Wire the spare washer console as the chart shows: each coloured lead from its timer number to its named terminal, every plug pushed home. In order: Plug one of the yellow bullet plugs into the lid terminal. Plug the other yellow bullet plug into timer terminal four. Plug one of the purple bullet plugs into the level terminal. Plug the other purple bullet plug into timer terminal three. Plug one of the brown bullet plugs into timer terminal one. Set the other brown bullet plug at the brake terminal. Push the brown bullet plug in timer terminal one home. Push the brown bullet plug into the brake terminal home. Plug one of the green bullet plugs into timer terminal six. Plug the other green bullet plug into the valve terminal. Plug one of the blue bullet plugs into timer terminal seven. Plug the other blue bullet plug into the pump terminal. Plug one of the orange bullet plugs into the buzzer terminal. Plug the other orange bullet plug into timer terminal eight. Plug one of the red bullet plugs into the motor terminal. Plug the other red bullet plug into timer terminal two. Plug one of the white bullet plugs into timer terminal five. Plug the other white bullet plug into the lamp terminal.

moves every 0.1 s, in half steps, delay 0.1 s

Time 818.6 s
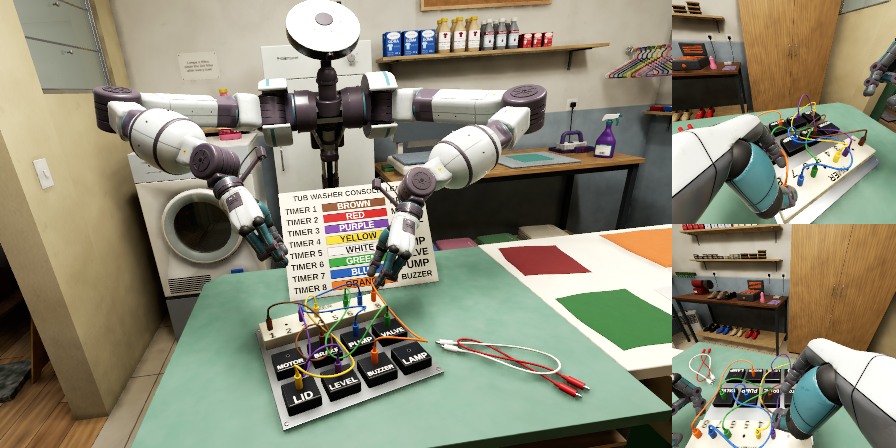C521 R464582427550587505511500401014t521534653i523582655m508555593e345506519 L515608446447585498489495599020t522470653i522414654m509445587e635524530

L534390502e522426535
L542414504m499500503e524440539
L544442498m499500503
L536474500
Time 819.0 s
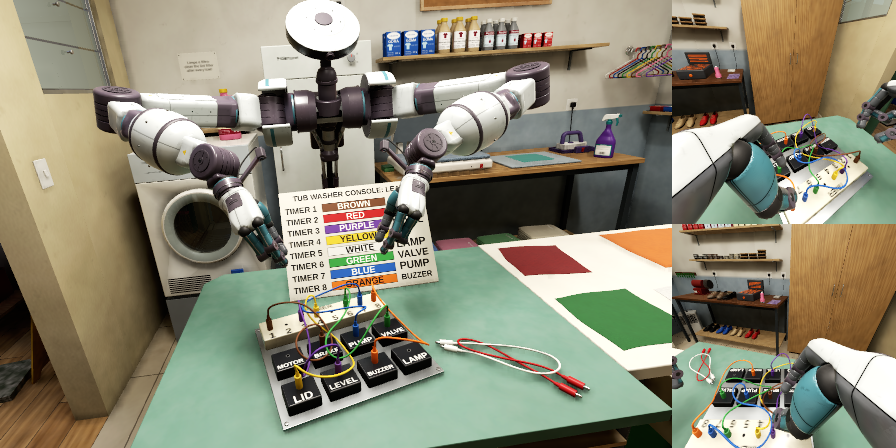C521 R464582427550587505511500401014t521534653i523582655m508555593e345506519 L522585447447585498489495599021t522471653i522413655m509445590e639509537

L520494499m500500502
hold
hold
hold
